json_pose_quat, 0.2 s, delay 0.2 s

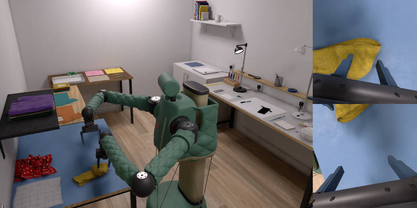R 630 -155 106, 2 31 -95, 100 -9 -1, 110. L 602 61 34, 14 -2 -99, -98 14 -14, 58. Base. Camera 838 1439 1065, -38 -84 -40, -91 41 0
{"right": {"position": [0.630, -0.155, 0.106], "rotation": [0.110, -0.729, -0.667, -0.112], "gripper": 0.110}, "left": {"position": [0.602, 0.061, 0.034], "rotation": [0.047, -0.654, 0.753, -0.053], "gripper": 0.058}, "base": [0.000, 0.000, 0.000]}

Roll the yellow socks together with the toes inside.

{"left": {"position": [0.601, 0.061, 0.023], "rotation": [0.048, -0.654, 0.753, -0.055]}}
